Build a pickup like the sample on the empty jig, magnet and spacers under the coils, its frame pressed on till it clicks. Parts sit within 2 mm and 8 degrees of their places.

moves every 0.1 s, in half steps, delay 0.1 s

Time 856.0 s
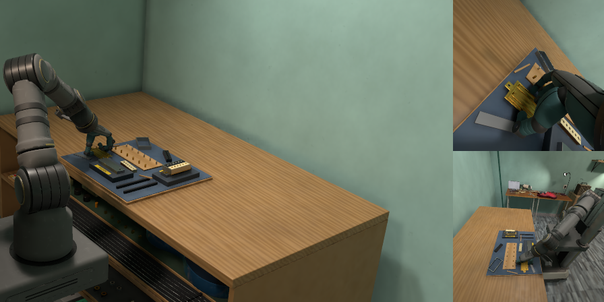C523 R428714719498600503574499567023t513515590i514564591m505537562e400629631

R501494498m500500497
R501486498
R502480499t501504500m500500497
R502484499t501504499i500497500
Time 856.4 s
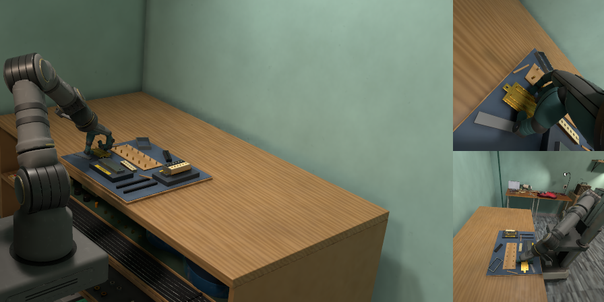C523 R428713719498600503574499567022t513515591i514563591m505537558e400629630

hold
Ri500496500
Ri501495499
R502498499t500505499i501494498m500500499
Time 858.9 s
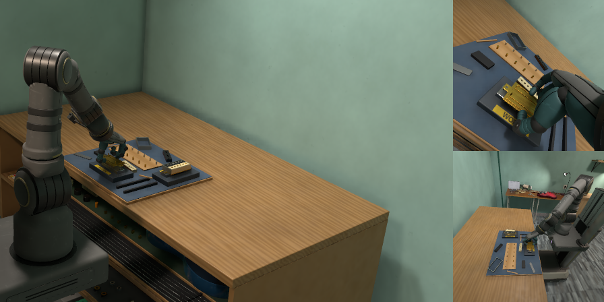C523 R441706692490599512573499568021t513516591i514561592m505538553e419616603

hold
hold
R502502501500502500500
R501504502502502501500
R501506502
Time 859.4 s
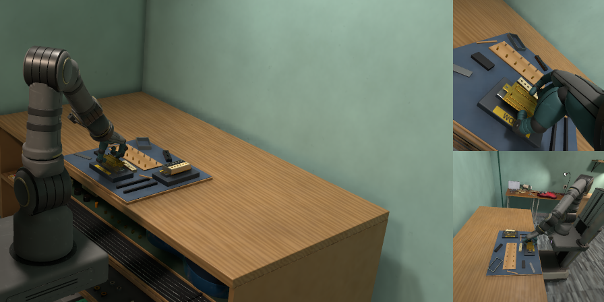C523 R441706692490599512573499568021t513516591i514561592m505538553e419616603

R502506499
R502508499t501507498i501493498
R502510499
R502512499
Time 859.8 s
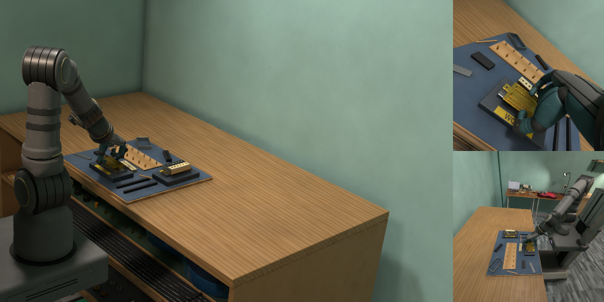C523 R441708692489599513574499567020t513517591i514560591m505538553e418616604

R502498499
hold
hold
R502500499
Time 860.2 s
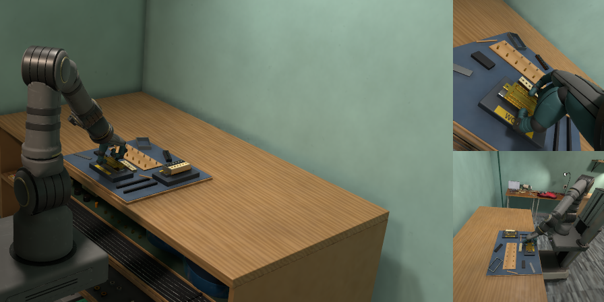C523 R441708692489599513574499567017t514519590i514559591m505538553e418616604

hold
hold
R502492499
R501486498
R501486496503500495500
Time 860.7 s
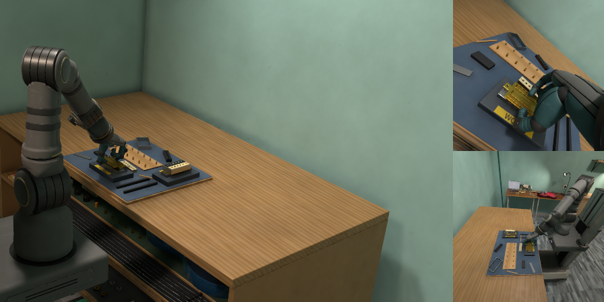C523 R441707692489599513574499567017t514519590i514559591m505538553e418616604

R498492494507498494500
R497498495507498494500
hold
hold
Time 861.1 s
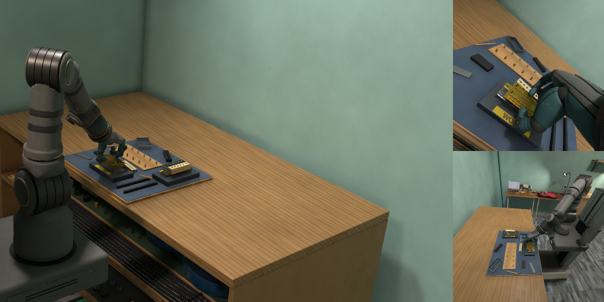C523 R440706692492598516573495568017t514519590i514559592m505538553e420615601

hold
hold
R502504499503498495500
R500506500506498490500
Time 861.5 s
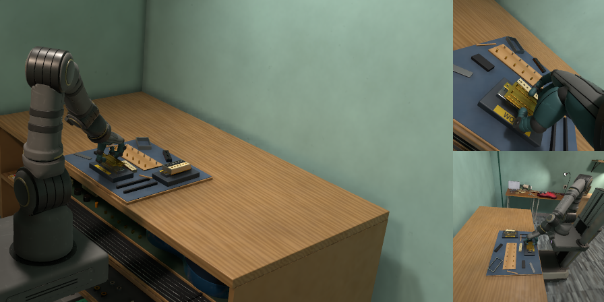C523 R440706692493598517573494568017t514519590i514559592m505538553e420615601

R499508498506498490500
R500506500
R500508500
R502510499
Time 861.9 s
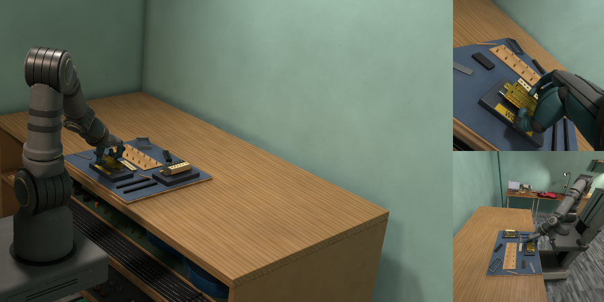C523 R440707692498598519572488569017t514519590i514559592m505538553e419616602

R502512499
hold
hold
hold
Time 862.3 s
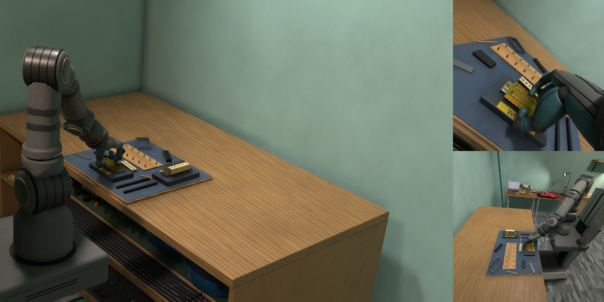C523 R440709692498598519572488569017t514519590i514559592m505538553e418616603

Rt500504499i501495498
Rt500501500i500499500
Rt500499500i500501500
Rt500498500i500502500
Rt500497500i500503500
Rt499497500i499503500
Rt499494500i499508500m500499502
Rt499495500i499508500m500499505
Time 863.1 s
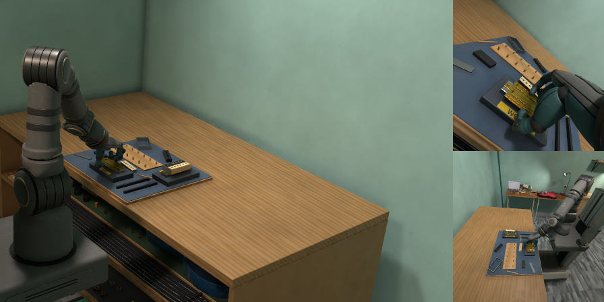C523 R440709692498598519572488569023t513515590i514563591m505538554e418616603

Ri499507500
Rm500500505
R502498499i500499500m500500505
R502492499
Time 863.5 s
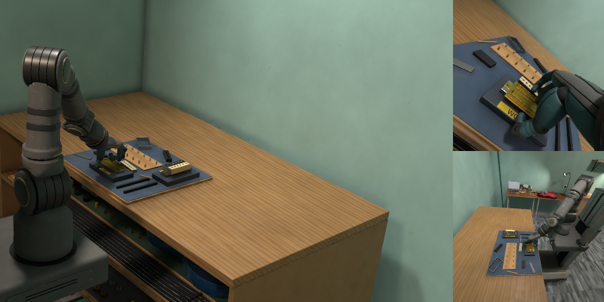C523 R440709692498598519572488569029t513512590i513569591m505537559e418616603

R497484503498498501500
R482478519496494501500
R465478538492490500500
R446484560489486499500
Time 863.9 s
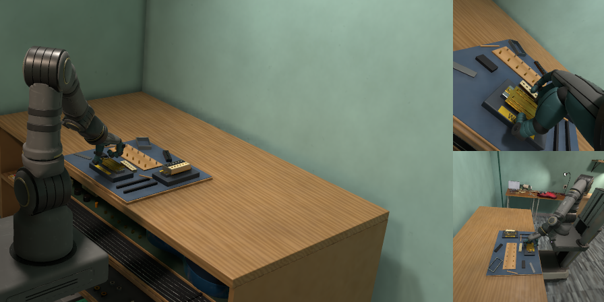C523 R438706694497598518570490570028t513512590i513567591m505537562e419616602

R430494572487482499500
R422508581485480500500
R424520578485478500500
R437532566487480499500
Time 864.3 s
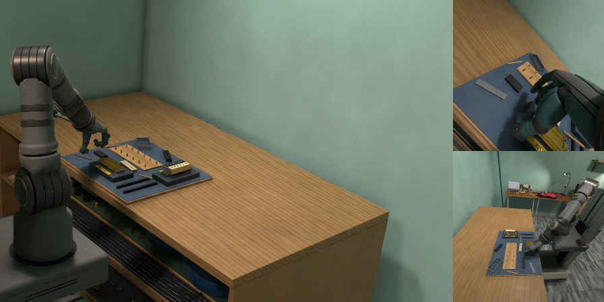C523 R425706707497600508562496578028t513512590i513567591m505537562e409618612

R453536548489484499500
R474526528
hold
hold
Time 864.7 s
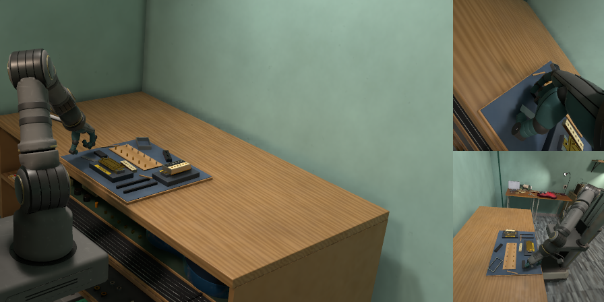C523 R416712715497600501555500584028t513512590i513567591m505537562e404624624

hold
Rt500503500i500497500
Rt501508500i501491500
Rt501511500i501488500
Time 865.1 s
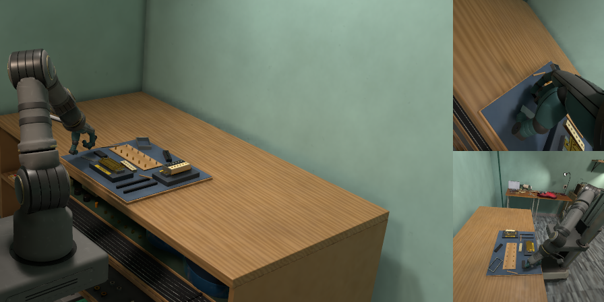C523 R416712715497600502555500584026t513513590i513566591m505537562e404624624

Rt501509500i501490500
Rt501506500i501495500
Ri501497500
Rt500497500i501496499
